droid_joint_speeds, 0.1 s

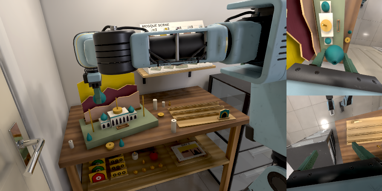R joints 100 38 -82 125 -86 97 -93, 341 -132 279, 0 0 -100, 0 100 0, 110. L joints 98 86 -93 80 -89 84 -101, 371 643 204, 0 0 -100, -100 8 0, 54. Torso joints 504. Base. Camera -337 633 513, 88 -23 -41, -28 -96 -5

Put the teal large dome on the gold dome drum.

[0.03, 0.00, 0.02, 0.01, 0.01, 0.01, 0.01, 0.00, 1.32, -0.29, -1.38, 0.30, 0.14, -0.08, 0.57, 0.60, -0.006, 0.000, 0.000, 0.00]
